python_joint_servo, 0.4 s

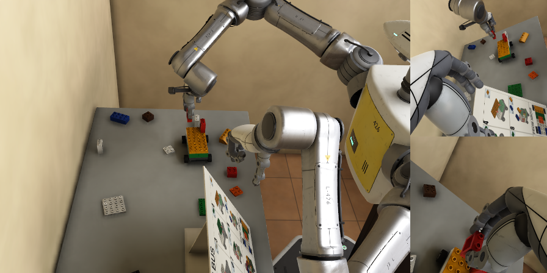R joints 99 60 -103 97 -99 96 -40, 594 -302 143, 1 0 -100, 7 -100 0, 26, tips 15 29 134, 26 71 136, 7 71 135, -11 46 60. L joints 61 60 -8 132 105 -97 20, 479 182 370, 0 0 -100, -45 89 0, 67, tips 12 -9 134, 25 -92 136, 7 -92 135, -11 -43 71. Torso joints 616. Base. Camera 641 878 1076, -7 -75 -66, -100 4 6
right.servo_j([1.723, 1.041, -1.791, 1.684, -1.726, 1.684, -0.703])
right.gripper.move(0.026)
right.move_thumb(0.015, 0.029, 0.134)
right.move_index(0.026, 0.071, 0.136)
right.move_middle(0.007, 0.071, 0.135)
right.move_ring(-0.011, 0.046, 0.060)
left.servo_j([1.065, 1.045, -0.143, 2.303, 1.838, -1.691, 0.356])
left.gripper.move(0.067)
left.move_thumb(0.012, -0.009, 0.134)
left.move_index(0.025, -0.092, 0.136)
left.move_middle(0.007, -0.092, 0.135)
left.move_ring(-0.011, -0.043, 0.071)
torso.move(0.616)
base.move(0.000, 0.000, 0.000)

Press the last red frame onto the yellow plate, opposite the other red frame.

right.servo_j([1.701, 1.026, -1.798, 1.679, -1.740, 1.676, -0.673])
right.gripper.move(0.011)
right.move_thumb(0.016, 0.052, 0.127)
right.move_index(0.024, 0.058, 0.132)
right.move_middle(0.007, 0.061, 0.131)
left.move_thumb(0.011, -0.009, 0.134)
